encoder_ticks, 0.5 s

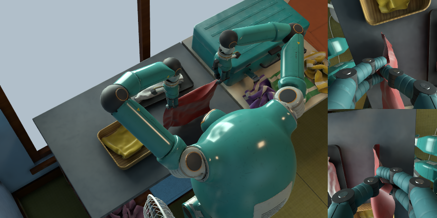R joints 87 66 -52 126 107 -97 -98, 338 -151 1045, -5 8 -100, -100 1 6, 0, tips 0 -2 145, 12 0 145, -12 5 148. L joints 131 57 -104 121 -60 69 63, 340 94 1041, -5 2 -100, 97 -25 -6, 0, tips 0 5 144, 12 -2 148, -12 -3 146. Torso joints 475. Base. Camera -393 620 2466, 43 -29 -85, -53 -85 2
3035,2799,1453,3481,3263,948,934,0,0,-2,145,12,0,145,-12,5,148,3543,2697,860,3424,1369,2830,2768,0,0,5,144,12,-2,148,-12,-3,146,475,0,0,2048

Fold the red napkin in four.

3085,2803,1468,3514,3353,936,998,0,0,23,129,12,-16,136,-12,-19,135,3588,2727,882,3465,1434,2872,2729,0,0,-19,130,12,21,135,-12,17,136,475,0,0,2048
